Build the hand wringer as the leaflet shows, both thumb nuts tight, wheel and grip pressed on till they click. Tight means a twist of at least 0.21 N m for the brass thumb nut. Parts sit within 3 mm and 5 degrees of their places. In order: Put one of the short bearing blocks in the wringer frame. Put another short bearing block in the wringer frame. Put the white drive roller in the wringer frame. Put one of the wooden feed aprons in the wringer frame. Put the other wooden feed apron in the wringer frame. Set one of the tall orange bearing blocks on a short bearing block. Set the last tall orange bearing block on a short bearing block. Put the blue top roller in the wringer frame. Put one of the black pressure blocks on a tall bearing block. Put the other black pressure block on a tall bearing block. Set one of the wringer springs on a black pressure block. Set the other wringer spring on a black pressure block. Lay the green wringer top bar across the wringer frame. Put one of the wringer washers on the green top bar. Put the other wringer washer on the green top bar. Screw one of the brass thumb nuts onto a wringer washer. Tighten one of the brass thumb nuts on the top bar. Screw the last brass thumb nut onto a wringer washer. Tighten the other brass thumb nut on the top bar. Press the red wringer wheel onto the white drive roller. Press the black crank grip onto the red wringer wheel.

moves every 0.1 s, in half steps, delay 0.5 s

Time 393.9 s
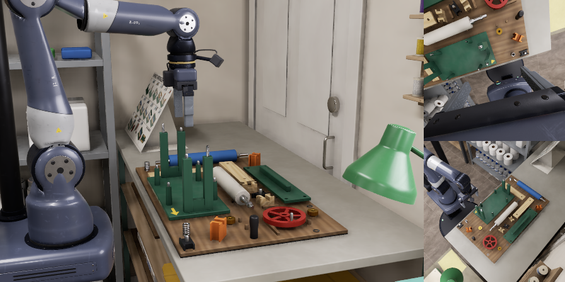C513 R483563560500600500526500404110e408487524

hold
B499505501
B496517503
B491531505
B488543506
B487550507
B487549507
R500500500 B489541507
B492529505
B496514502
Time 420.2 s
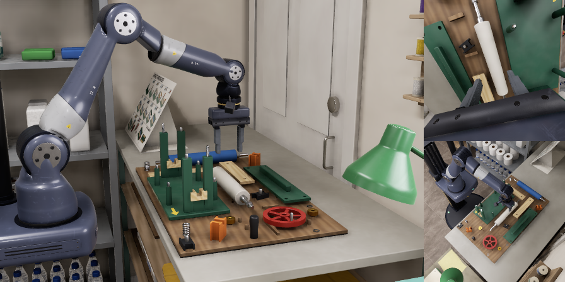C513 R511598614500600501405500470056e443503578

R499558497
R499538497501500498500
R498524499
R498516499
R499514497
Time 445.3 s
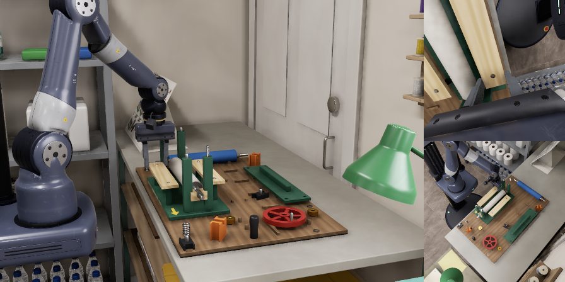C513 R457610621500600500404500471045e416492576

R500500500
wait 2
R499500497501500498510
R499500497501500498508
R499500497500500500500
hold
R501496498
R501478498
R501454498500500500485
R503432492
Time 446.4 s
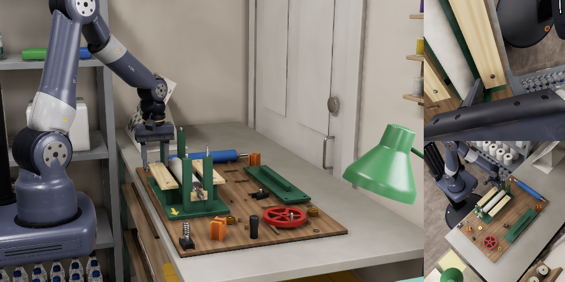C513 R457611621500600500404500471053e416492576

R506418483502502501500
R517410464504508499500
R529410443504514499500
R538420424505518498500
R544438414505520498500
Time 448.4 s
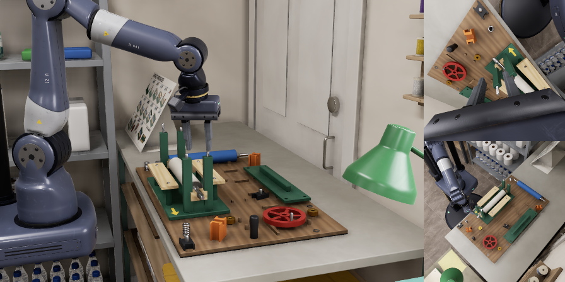C513 R494580552507598519402502521038e411488552

R506584483
R500548494
hold
hold
R499500502
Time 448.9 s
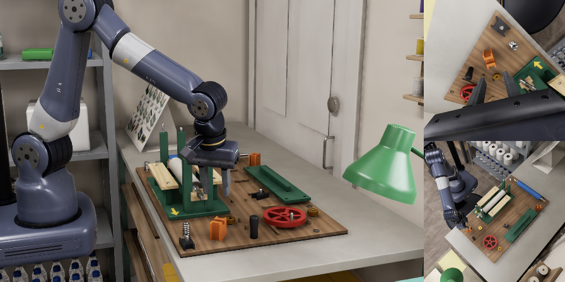C513 R503603534508597523406499535038e432495543

R500504500
R498518499
R498534499
R498534499
R500526500
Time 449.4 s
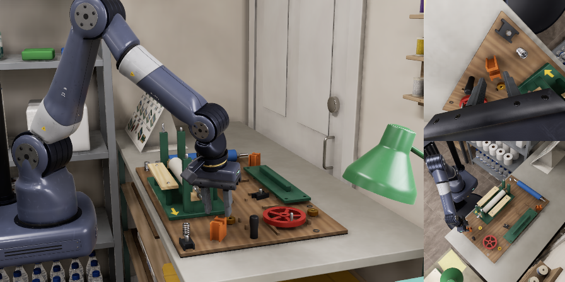C513 R503612533508597523407500536038e438498540

hold
R497504501
hold
R498498499501500498485
hold
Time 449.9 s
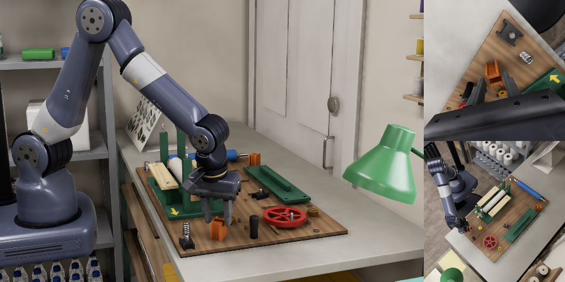C513 R503619533508597523407499536038e442500538

hold
hold
hold
R500500500500500500496
hold
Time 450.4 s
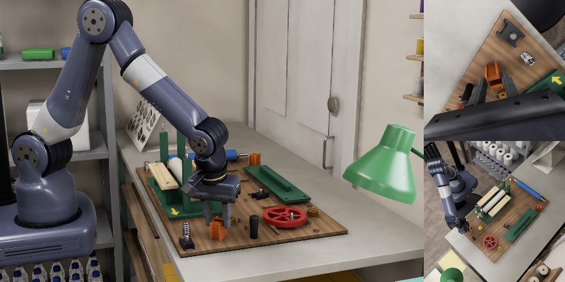C513 R503620533509597523407500536030e443501538

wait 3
R499500502
hold
R499502502
hold
hold
R499480502
R499454502
R497432501
R497416501
R499400504500504500500
R497392509499508502500
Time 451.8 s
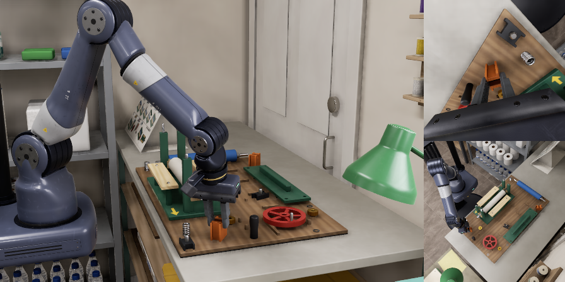C513 R503620533509597523407500536026e443501538

R492386516499514502500
R490388522499518502500
R488394532499524502500
R485398541499532502500
R478408556497540501500
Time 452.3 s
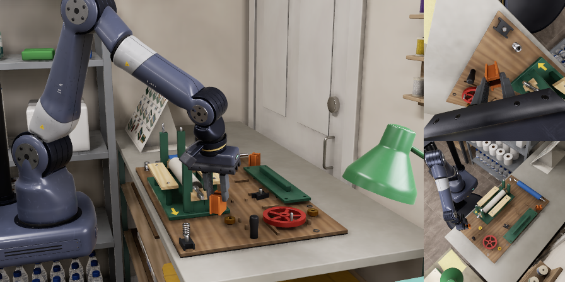C513 R503600534509597523407500537026e432495542

R473424569500550500500
R470454583501560498500
R467492590503566499500
R472540577503558499500
R478574560503548497500
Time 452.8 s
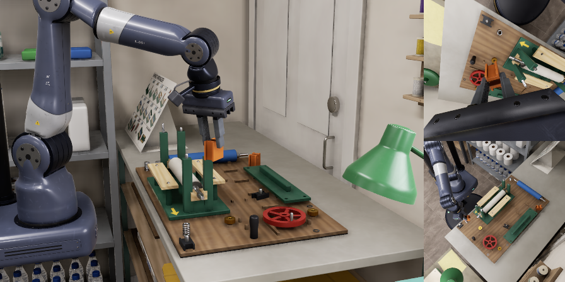C513 R501570541513597519417500556026e414489549

R487580536503530497500
R493568514503514499500
R497540503
hold
hold
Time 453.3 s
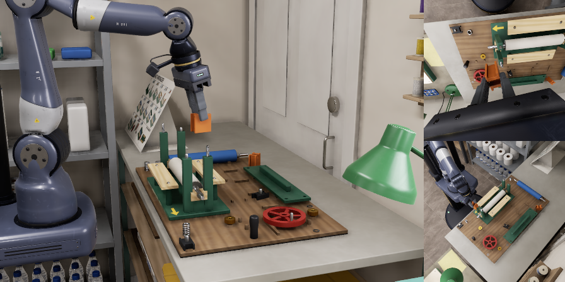C513 R493563563521597510457500590026e398487554

hold
R501500498
hold
R501500498
R501500498
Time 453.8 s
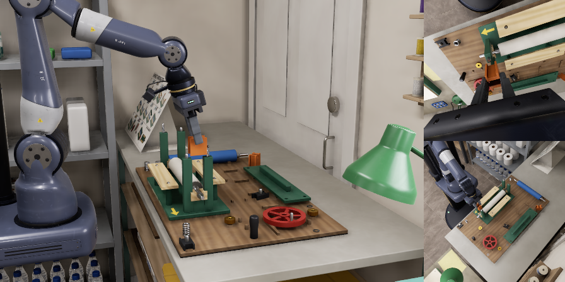C513 R491578568524597508471499596026e399487554

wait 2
R499504497
R499508497498500499500
R499512497
R498514499
R500520500
R500530500
R501542498
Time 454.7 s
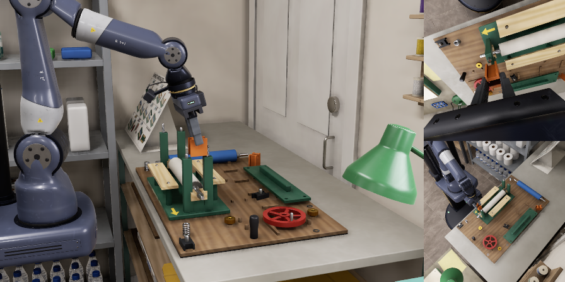C513 R491579567524597508471500596026e400487554

R501546498
R500548500
R500550500
R500548500
R501544498
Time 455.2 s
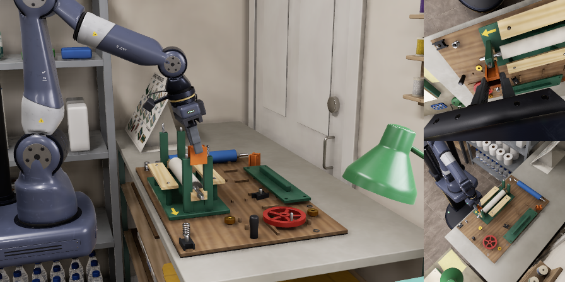C513 R491585568524597507471500596026e402487555

R501532498
R500518500
R500508500
hold
hold
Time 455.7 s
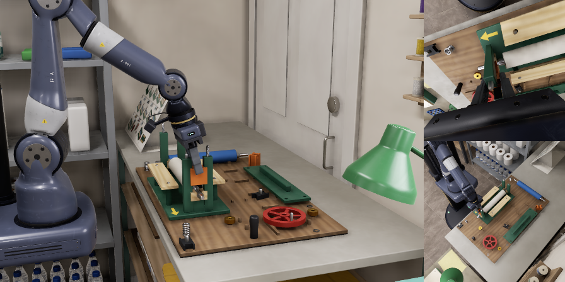C513 R490599567524597507471500596026e410488556

R501502498500500500510
R501502498500500500507
hold
hold
R498486499
R498462499
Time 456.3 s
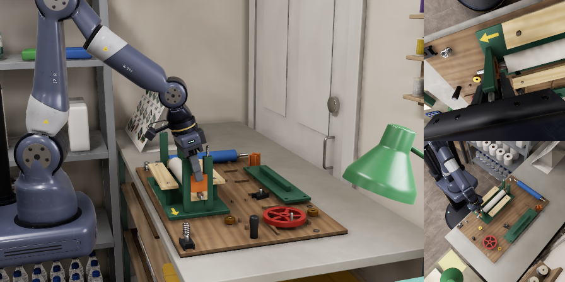C513 R490602567524597507471500596026e414488556

R500440500500500500505
R501426503
R505414510500498500500
R510402525499494502500
R519400543499490502500
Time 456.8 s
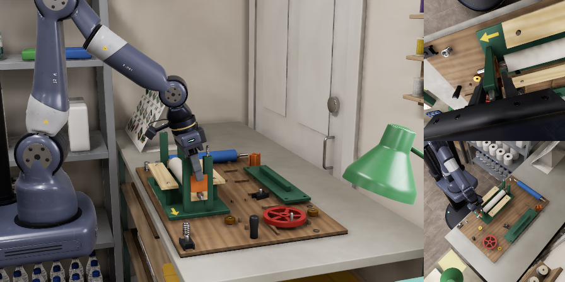C513 R490600567524597507471500596033e413488556

R526412558499486502500
R531424573499482502500
R537436586501480503500
R540448595501478503500
R541462598500478500500
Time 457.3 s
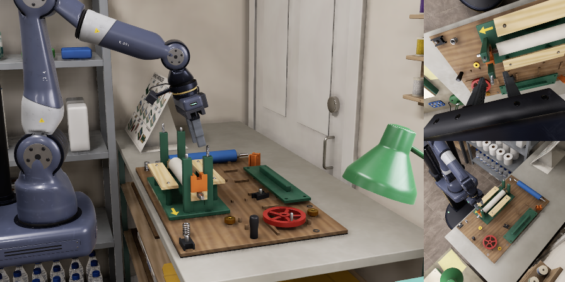C513 R492577572523597507468501595038e402487555

R542472602500478500500
R543482605502478501500
R546492604502478501500
R546500604502478501500
R544508603502478501500
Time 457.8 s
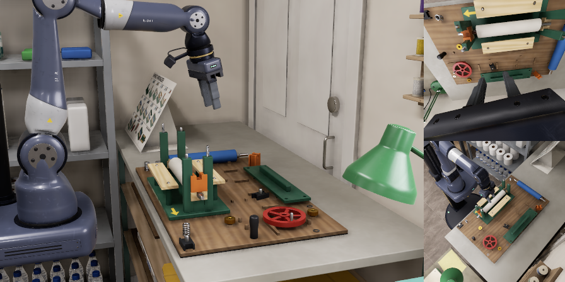C513 R502559594520597511451501587038e410488558

R542518602503478499500
R542528602503478499500
R541536598503480499500
R539544593501480498500
R538554590501480498500
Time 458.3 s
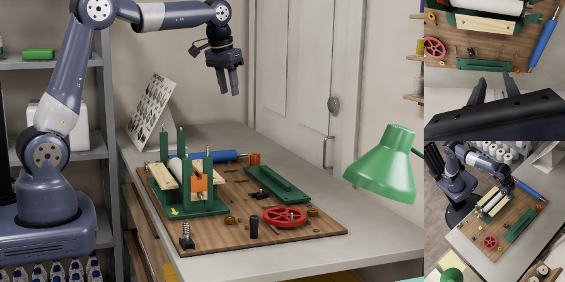C513 R514556624516598515434500575038e428494571

R536564583503482499500
R532572575503482499500
R527582567503484499500
R524592558503486499500
R520596544503488499500
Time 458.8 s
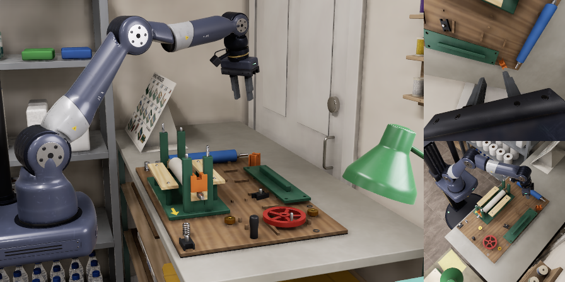C513 R526568654513598518419500559038e450516593

R516602533503492499500
R509598522503494499500
R504592512
R501562503
R501526498
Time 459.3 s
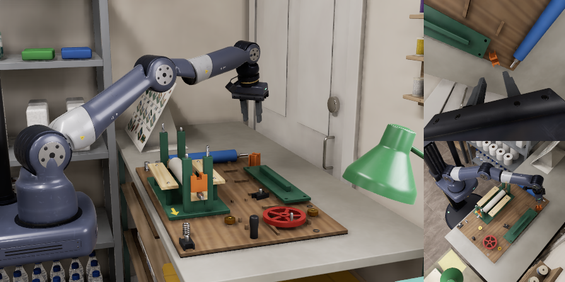C513 R533590671510597521412500547038e460537605

R499502497
hold
hold
hold
hold
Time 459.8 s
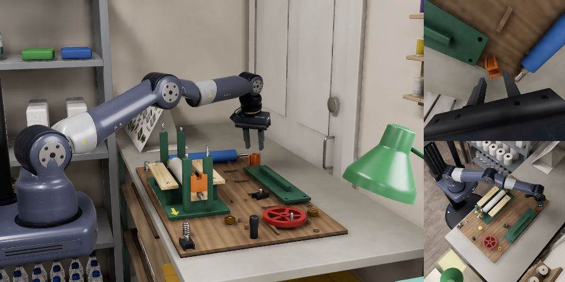C513 R535613676510597522410499544038e464550609

R497496497
hold
R497496497
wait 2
R499516496
R501534496
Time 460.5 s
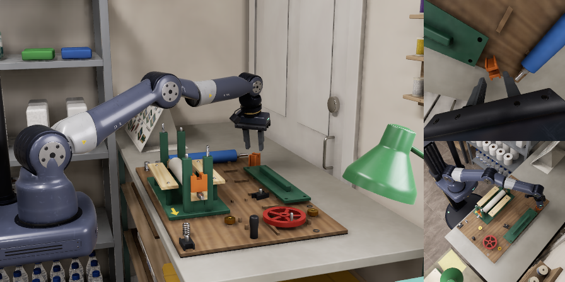C513 R535612676510597522410499544038e464549609

R501536498
R499524497
R497510497501500498500
R499502497
hold
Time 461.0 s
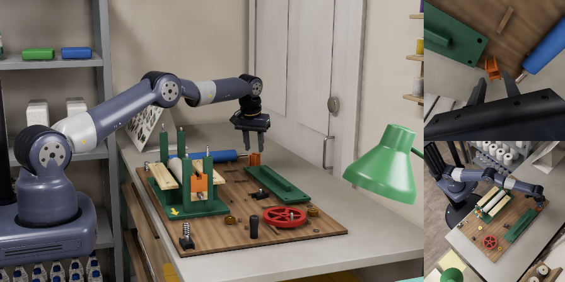C513 R535615675510597522410499544038e463549609

R499498497500500500485
hold
hold
hold
hold
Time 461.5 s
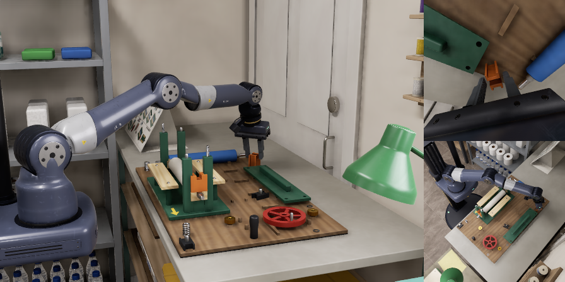C513 R535620675511597522410500544038e464550609

hold
R499474497500500500496
R499448497
R497424497
R491410495500498500500
R483396489496484499500
R470390483492466497500
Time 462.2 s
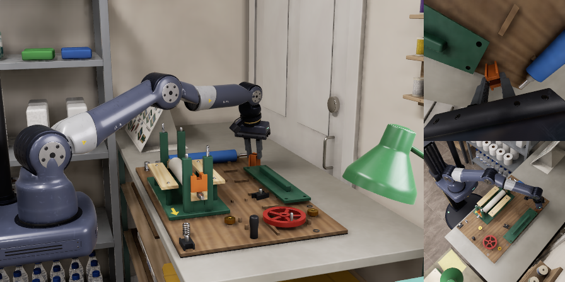C513 R535620675511597522410500544026e464550609

R454392475490452498500
R440398466487440500500
R428410459487428500500
R415422452487416500500
R406436449489410502500
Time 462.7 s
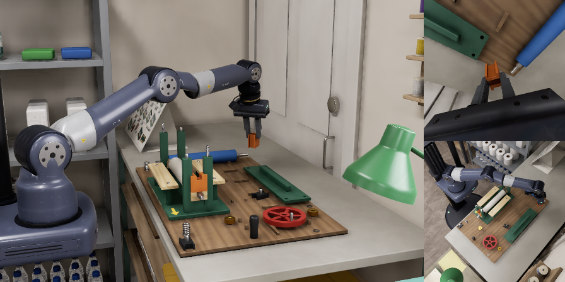C513 R533599675510597521408501539026e462545608

R399450444490404505500
R395466443491402507500
R395478443495402509500
R393492442498400512500
R394506440502398513500
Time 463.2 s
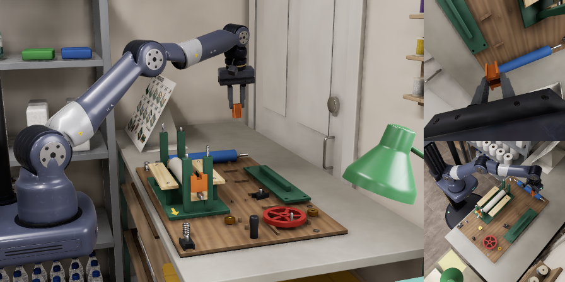C513 R514571664500599513405504470026e449519600

R400526443503400516500
R409544450505408517500
R434556464503434514500
R460556475501464509500
R483534488501484504500
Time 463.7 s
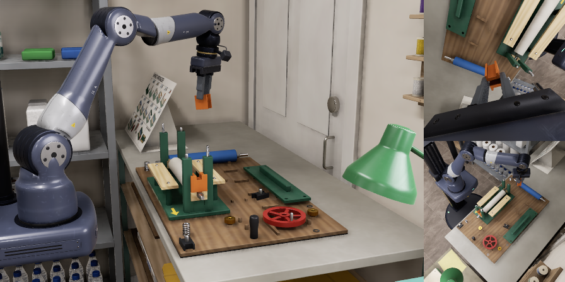C513 R489565651487599503458497409026e435504590

R495510496
hold
hold
R499504497
R499510497
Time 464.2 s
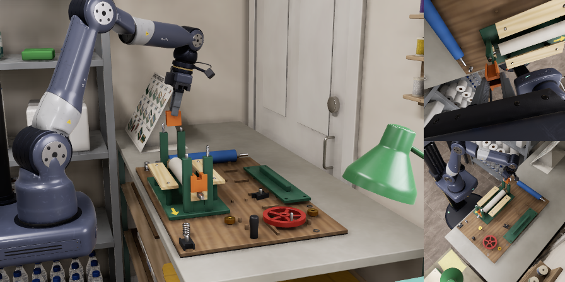C513 R469576640477597493527500404026e425497584

R499512497
R499512497
R499520497
R499530497
R499540497
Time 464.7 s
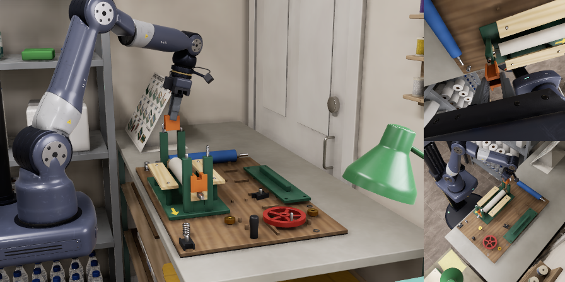C513 R468578639476597493529500404026e425497584

R499546497
R499548497
R499548497
R499548497
R499544497
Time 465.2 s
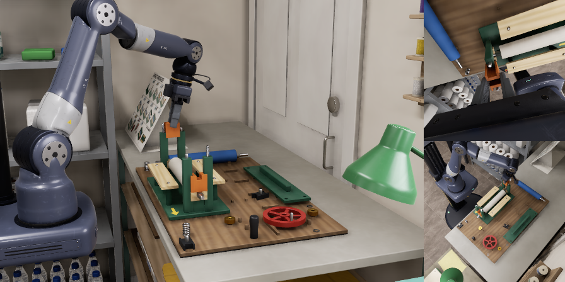C513 R468585639477597493529500404026e426498585

R499530497
R499518497
hold
R499500497
hold
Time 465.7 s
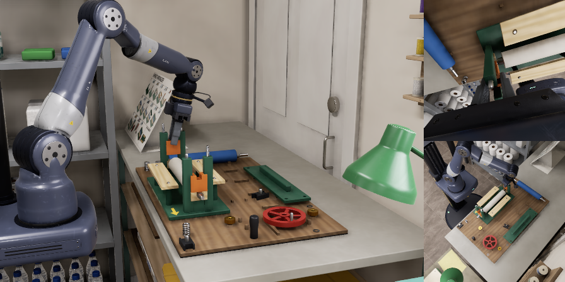C513 R468599639477597493529500404026e430500589

hold
R499498497500500500510
R499498497500500500507
hold
hold
R501486498
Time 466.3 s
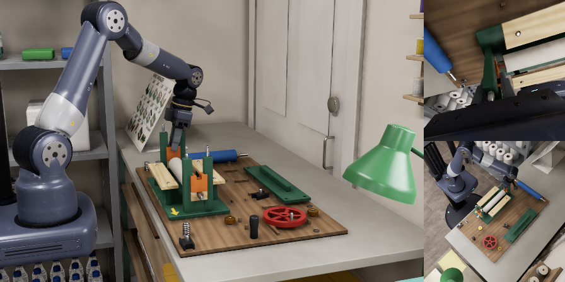C513 R468602639477597493529500404026e431502590

R501462498
R500438500502500501523
R501424503
R512418521501500496500
R526420552502500490500
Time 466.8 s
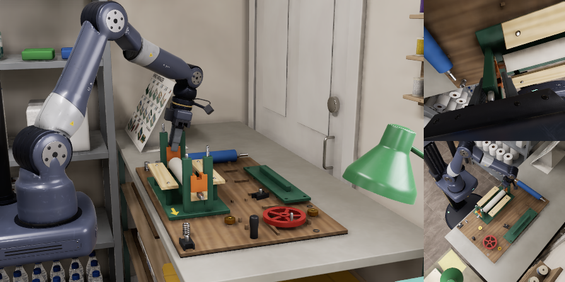C513 R468602639476597493529500404033e431502590

R540436578503500486500
R551462595504500482500
R554494603506500483500
R554520604506500483500
R550546597505502485500
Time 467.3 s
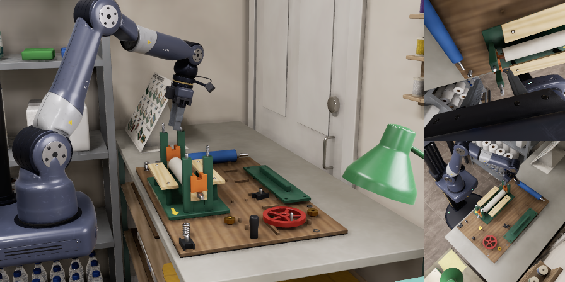C513 R470583643479597494529501404056e428499587

R544568584505500487500
R533578563504500489500
R521578542
R510556520
R504526506
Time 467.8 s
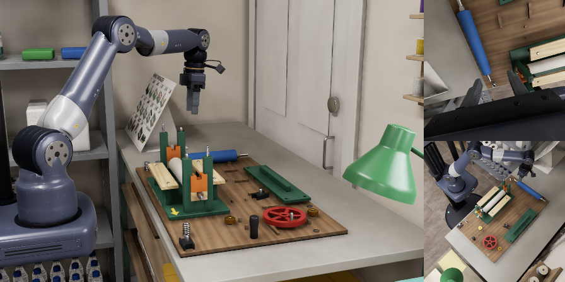C513 R484580670493600498529500404056e435511602

hold
R499498497501500498500
hold
hold
R499526497
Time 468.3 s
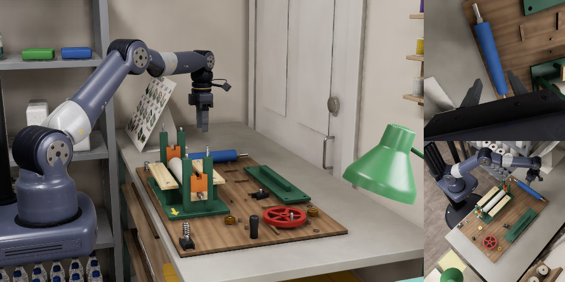C513 R490597683499600500529500404056e441527615

R499556497
R499574497
R498578499
R499572497
R499560497
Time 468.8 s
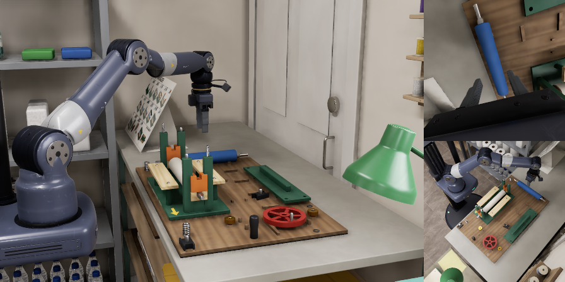C513 R490598683500600500529500404056e441527615

R499538497
R499522497
R499516497
R499514497
R499508497
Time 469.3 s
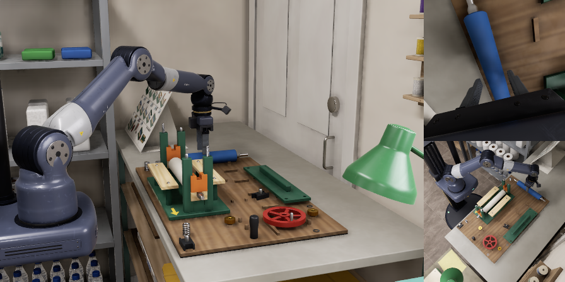C513 R490618683500600500529500404056e443532617

hold
hold
R499496497502500501479
hold
hold
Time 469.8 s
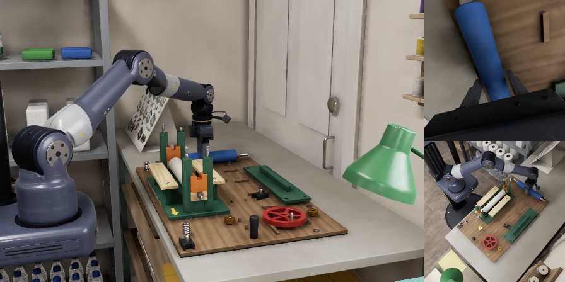C513 R490625683500600500529500404056e444535619

hold
hold
hold
hold
hold
R499476497
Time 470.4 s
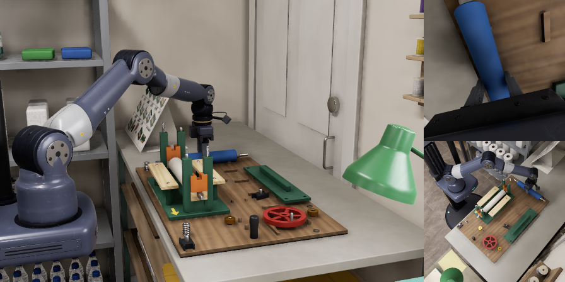C513 R490625683500600500529501404043e444534619

R499448497
R499416496501500498500
R497396486501504498500
R494386468500518500500
R492386450500532500500
R488394432500542500500
R486404416500548500500
R485418405500550500500
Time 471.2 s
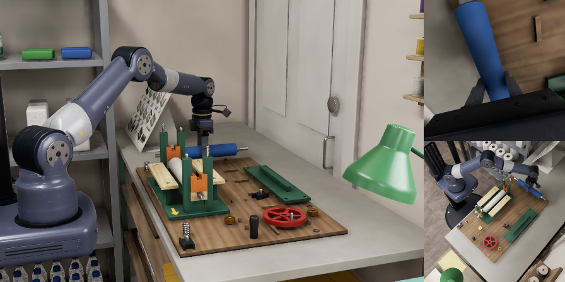C513 R490616683500600500529500404043e443531617

R483428398500554500500
R484436390500558500500
R484446386500558500500
R481456382500560500500
R481466382500562500500
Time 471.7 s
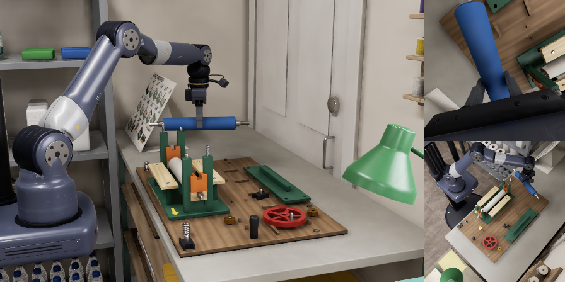C513 R488589668500600500498500400043e436512603

R482478379500564500500
R481490381500564500500
R481510387499564502500
R485530399499560502500
R492550429500540500500
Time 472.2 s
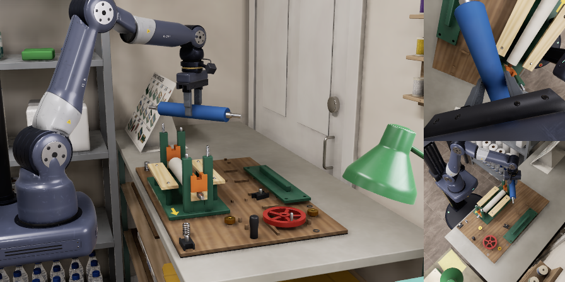C513 R484574639500600501446501416043e424495581

R494560464498518499500
R498560489498506499500
R499556496
R499550497
R499544497
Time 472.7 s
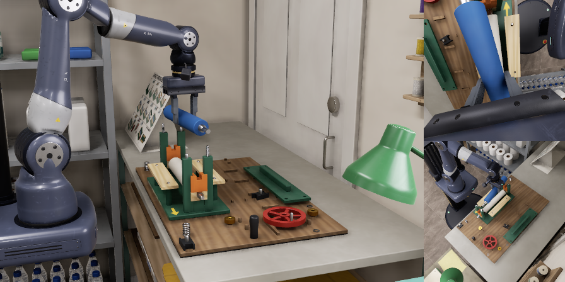C513 R480576608500600501407500463043e412489564

R499522497
hold
hold
R498500499
R498506499
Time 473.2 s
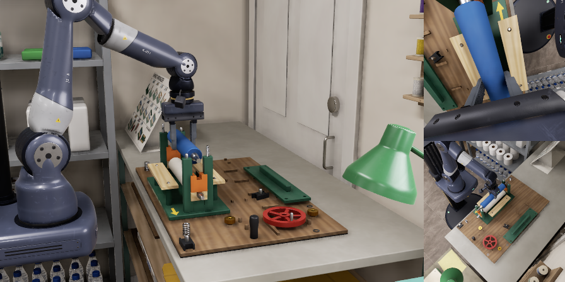C513 R479593603500600500404500471043e417490566

R499506497
R499506497
R499506497
R499506497
R499508497
